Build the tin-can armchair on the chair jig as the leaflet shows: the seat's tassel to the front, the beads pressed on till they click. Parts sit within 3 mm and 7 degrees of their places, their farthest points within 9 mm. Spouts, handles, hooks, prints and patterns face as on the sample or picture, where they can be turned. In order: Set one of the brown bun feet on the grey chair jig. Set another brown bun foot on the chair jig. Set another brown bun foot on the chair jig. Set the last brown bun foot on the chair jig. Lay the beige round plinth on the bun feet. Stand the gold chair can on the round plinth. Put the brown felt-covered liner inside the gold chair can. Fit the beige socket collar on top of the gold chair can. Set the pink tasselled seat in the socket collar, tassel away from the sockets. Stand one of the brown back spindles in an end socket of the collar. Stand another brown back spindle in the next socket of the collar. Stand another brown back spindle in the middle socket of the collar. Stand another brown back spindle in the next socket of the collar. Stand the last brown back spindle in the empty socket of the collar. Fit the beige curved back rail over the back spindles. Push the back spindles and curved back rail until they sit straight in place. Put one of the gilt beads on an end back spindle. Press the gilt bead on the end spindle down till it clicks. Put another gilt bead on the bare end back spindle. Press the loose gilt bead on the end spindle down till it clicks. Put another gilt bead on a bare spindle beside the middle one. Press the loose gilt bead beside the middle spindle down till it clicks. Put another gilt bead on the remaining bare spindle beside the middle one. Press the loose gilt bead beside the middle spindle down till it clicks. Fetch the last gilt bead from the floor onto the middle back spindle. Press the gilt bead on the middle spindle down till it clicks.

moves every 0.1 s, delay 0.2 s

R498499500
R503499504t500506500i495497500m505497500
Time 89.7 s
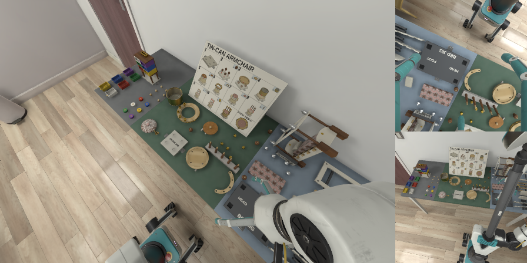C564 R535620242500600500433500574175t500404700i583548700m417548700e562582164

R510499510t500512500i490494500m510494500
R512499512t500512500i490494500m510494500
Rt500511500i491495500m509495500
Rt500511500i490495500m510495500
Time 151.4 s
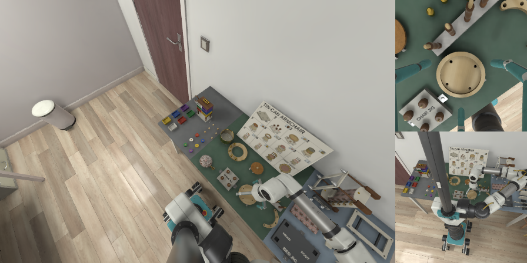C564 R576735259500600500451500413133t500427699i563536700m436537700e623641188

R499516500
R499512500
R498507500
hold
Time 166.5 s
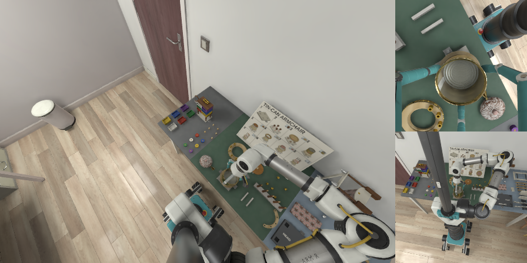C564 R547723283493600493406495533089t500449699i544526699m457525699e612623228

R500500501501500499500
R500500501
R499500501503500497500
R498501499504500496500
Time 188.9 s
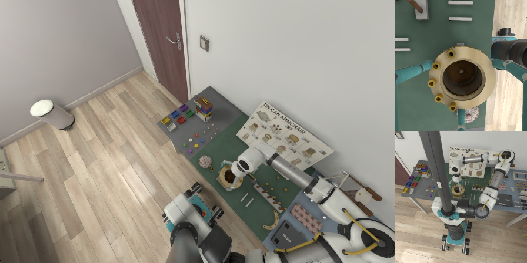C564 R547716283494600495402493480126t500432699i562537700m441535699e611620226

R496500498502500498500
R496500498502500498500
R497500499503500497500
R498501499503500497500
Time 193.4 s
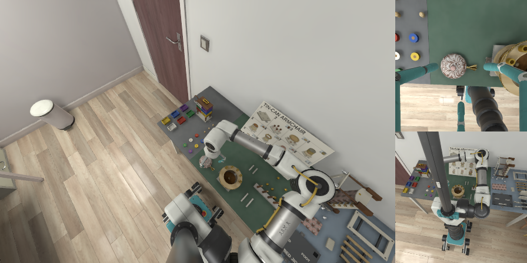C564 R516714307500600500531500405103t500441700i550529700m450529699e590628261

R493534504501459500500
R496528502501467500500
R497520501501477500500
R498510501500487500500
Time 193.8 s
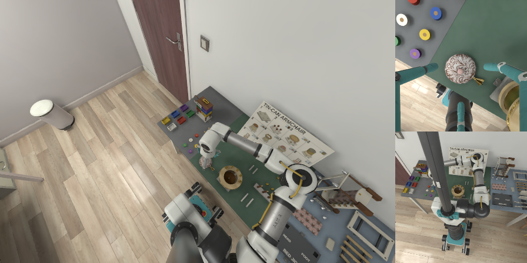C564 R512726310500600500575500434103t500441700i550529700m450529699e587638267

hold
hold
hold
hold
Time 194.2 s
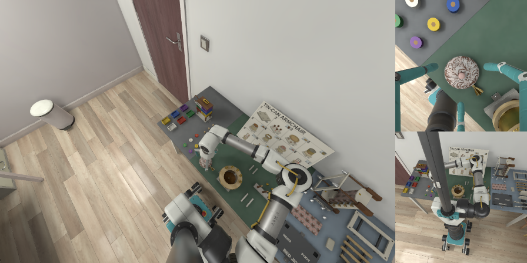C564 R512731311500600500587500451103t500441700i550529700m450529699e587642268

R499506500
R498513500500501500500
R498521500e498509503
R498523500
R498521500
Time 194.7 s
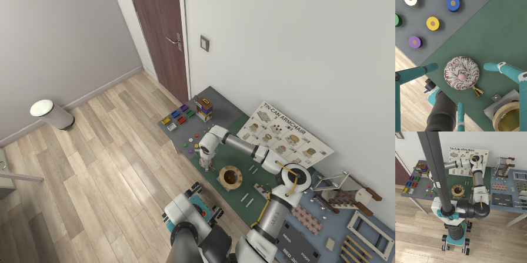C564 R512733311500600500587500451103t500441700i550529700m450529699e587643268

R499516500
hold
R499503500
hold
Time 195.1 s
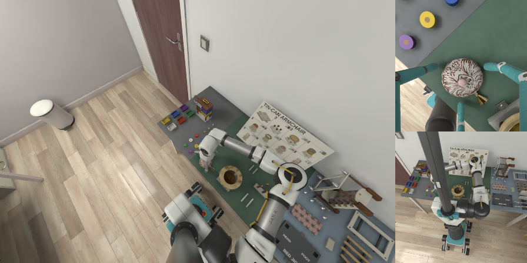C564 R511740311500600500587500450103t500441700i550529700m450529699e586646269

Rt500502500i498499500m503499500
Rt500508500i493496500m507496500
Rt500501500i499499500m501499500
Rt500505500i493496500m507496500
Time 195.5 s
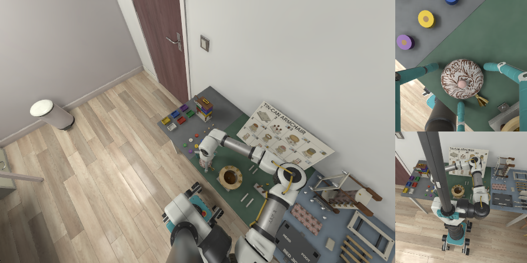C564 R511741311500600500587500450101t500442700i549529700m451528699e587647269

Rt500502500i498499500m502499500
Rt500505500i496498500m504498500
Rt500505500i497498500m503498500
Rt500502500
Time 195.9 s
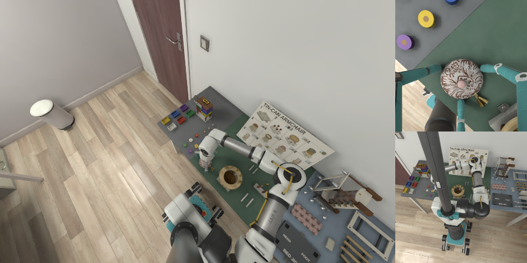C564 R511741311500600500587500450089t500448700i544525700m456525699e587647269

Rt500506499i491495499m509495499
Rt500501500i498499500m502499500
Rt500507499i493496499m507496499
Rt500510499i489494499m511494499
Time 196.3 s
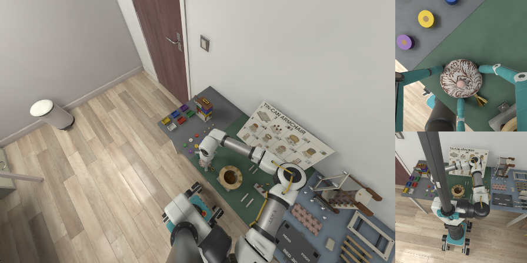C564 R511741311500600500587500450079t500453699i540523699m461522699e587647269

Rt500508499i491495499m509495499
Rt500505500
Rt500504500m504498500
Rt500503500i497499500m503499500
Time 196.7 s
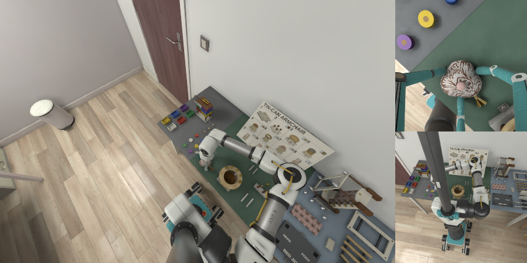C564 R511741311500600500587500450067t500459699i535520699m465519699e587647269

Rt500502500
Ri498499500m502499500
R499498500t500501500
R499491500i498499500m502499500
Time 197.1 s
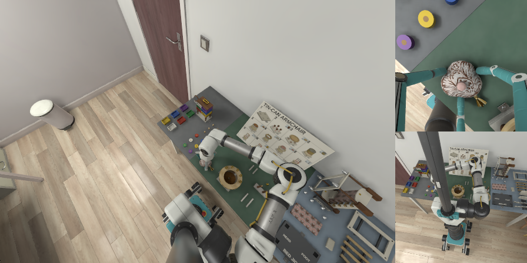C564 R511741311500600500587500450068t500460699i535521699m465520699e587647269

R499481500500503500500
R501465498500515500500t500501500i498499500
R503452496500527500500m502499500
R509444491500536500500
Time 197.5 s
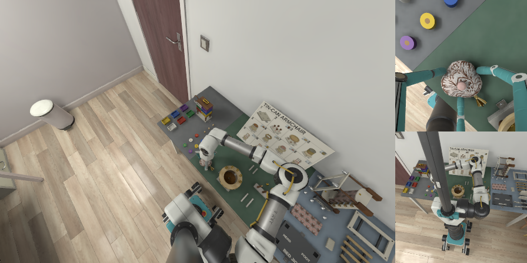C564 R512736310500600500584500446069t500459699i536521700m464520700e587644268

R515442486500541500500
R524446479500542500500
R531451473500543500500
R538460467499544500500e530469453
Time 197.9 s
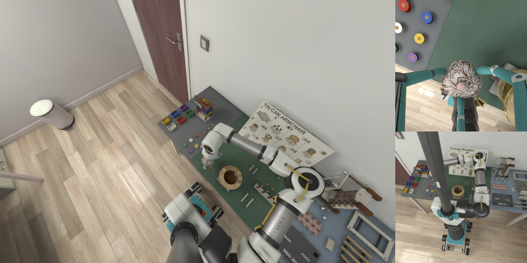C564 R516719307500600501556501417070t500459699i536521700m464520700e590634263

R543468463499544500500
R546476461499544500500
R546483460499543500500
R543494463499540500500
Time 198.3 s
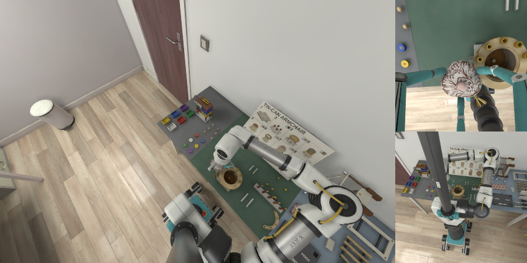C564 R529705296500600501506501400070t500459699i536521700m464520700e601623247

R537505468499536500500
R525512479499528499500
R513515489499519499500
R503510496499510499500
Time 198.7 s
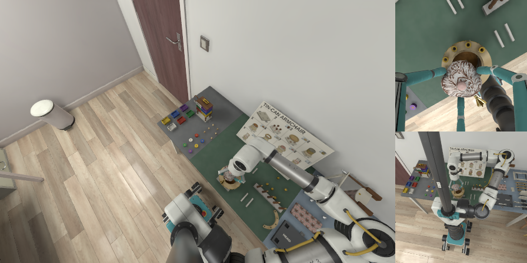C564 R544704284499600501460501408070t500459699i536521700m464520700e610620228

hold
hold
hold
hold
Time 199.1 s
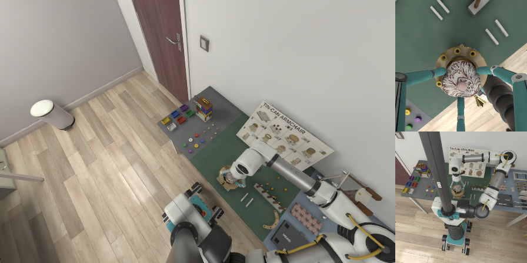C564 R546707282500600500448500414070t500459699i536521700m464520700e612621224

R499505500
R499511500
R499516500e503506500
R499517500
R499514500
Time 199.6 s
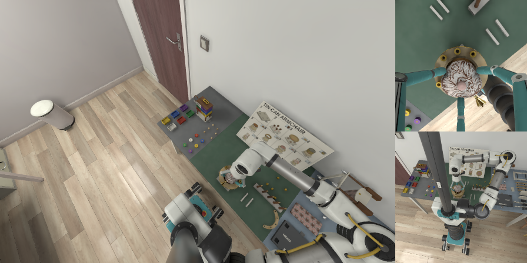C564 R546709282500600500448500414070t500459699i536521700m464520700e612622225

R498510500t500501500
R498505500t500498501i501501500m499501500
Rt500491501i507504500m493504500
R499500500t500488500i510506500m490506500
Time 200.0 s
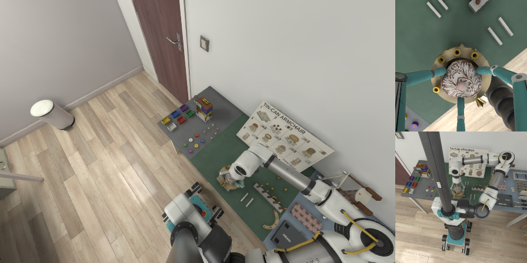C564 R546715282500600500448500414070t500459699i536521700m464520700e612624226

Rt500489499i509505499m491506499
Rt500494499
Rt500498500i502501500m498501500
hold
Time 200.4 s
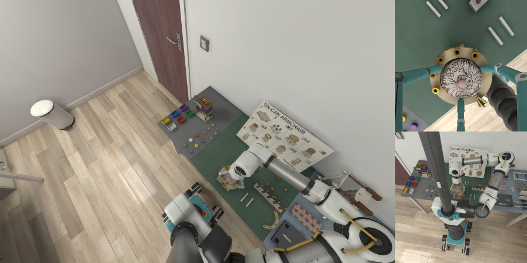C564 R546715282500600500449500414093t500447700i546526700m454526700e613624226

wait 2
R498492500
R499485500t500503500i498499500m502499500
R504479499501501500500t500508500i493496500m507496500
R510479497500503500500t500512500i490494500m510495500
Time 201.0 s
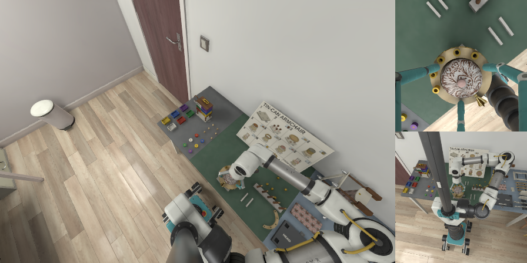C564 R546714282500600500449500414097t500445700i548528700m452527700e612624226

R519484495500504500500t500512500i490494500m510494500
R525490493500505500500t500512500i490494500m511494500
R529494492500505500500t500512500i490494500m511494500
R531496491500505500500t500512500i489494500m511494500
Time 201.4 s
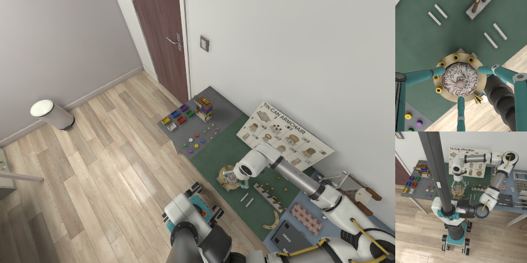C564 R551708281500600500446500416072t500458700i537522700m463521700e614622221

R532497492500505500500t500512500i489494500m511494500
R532498492500505499500t500512500i489494500m511494500
R532499492500505499500t500506500i495497500m505497500
R532500492499505499500t500504500i495497500m505497500e506506471
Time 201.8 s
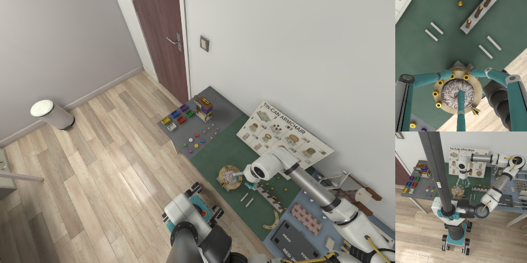C564 R562707278499600501441500420041t500474700i524514700m476514700e617624210

R532501492499505500500t500504499i496497499m504497499e505506471
R531502492500505500500t500508498i491494497m510494497
R531503492500505499500t500502499i498499499m502499499
R530505492500505499500t500498501i501501501m498501501
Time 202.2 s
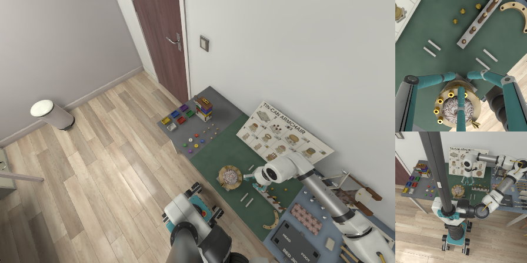C564 R575707274499600500435500424022t500483699i516509699m485508699e619626198

R528507492500505499500
R527510493500505500500
R522512494500505500500t500499500
R518514495500504500500
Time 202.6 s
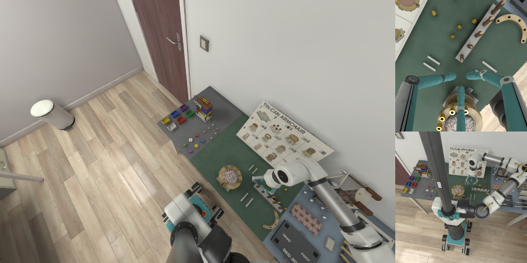C564 R585709272500600500431500427025t500481700i517510699m484509700e620629192

R511515497500503499500
R506513498500503499500
R502510500
R500506500
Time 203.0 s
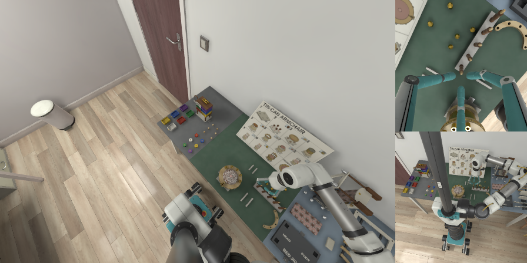C564 R591715271500600500428500431026t500480700i517510700m483509700e621633187

R499503500
hold
hold
hold
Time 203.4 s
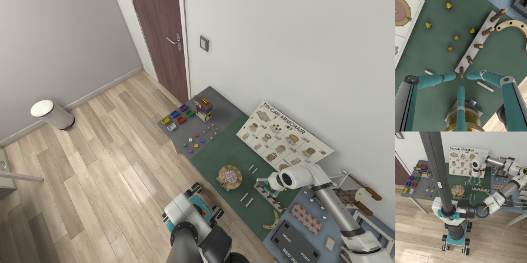C564 R592717270500600500427500432026t500480700i517510700m483509700e621634187

R498505500
R498511500
R498517500e501505502
R498519500
R498517500
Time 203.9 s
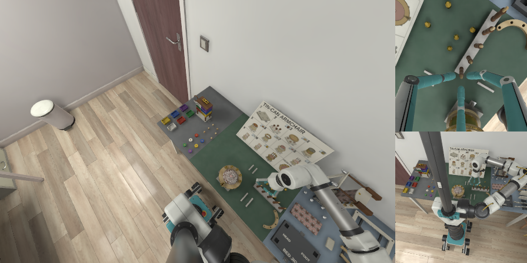C564 R592719270500600500427500432026t500480700i517510700m483509700e621635188

R498513500
R498507500
hold
hold
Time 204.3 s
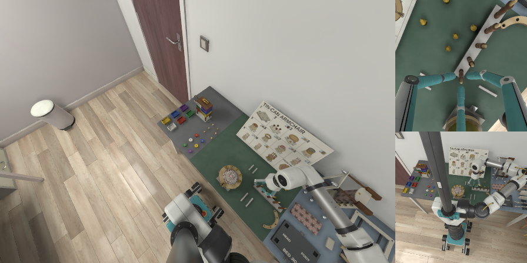C564 R591725270500600500427500432026t500480700i517510700m483509700e622637189

R499499500t500503500i497499500m503499500
Rt500508500i493496500m505498500
Rt500510500i495497500m505497500
Rt500505500i496497500m505497500
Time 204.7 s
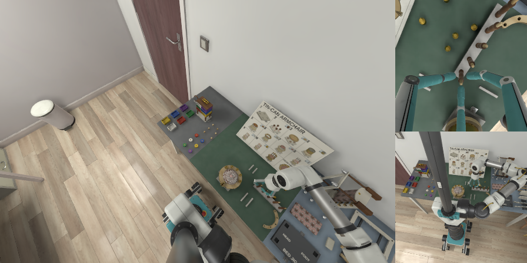C564 R591726270500600500427500432023t500482700i515509700m485509700e622637189

Rt500504500i496498500m505497500
Rt500503499i496497499m504498499
Rt500507497i491495496m508495496
Ri491495496m508495496
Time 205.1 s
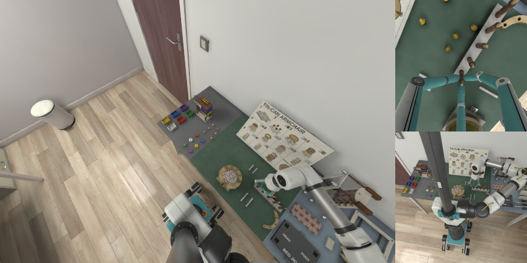C564 R591726270500600500427500432009t500490700i510506700m490506700e622637189

hold
Rm508496497
hold
Rt500505499
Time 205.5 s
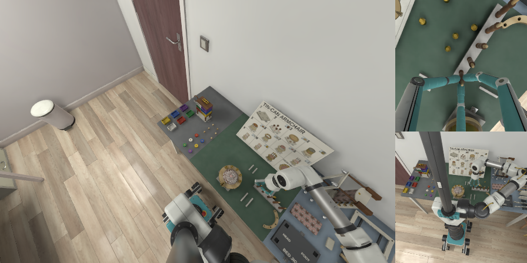C564 R591726270500600500427500432007t500491698i509505699m490505699e622637189

hold
hold
R498491500
R498481500
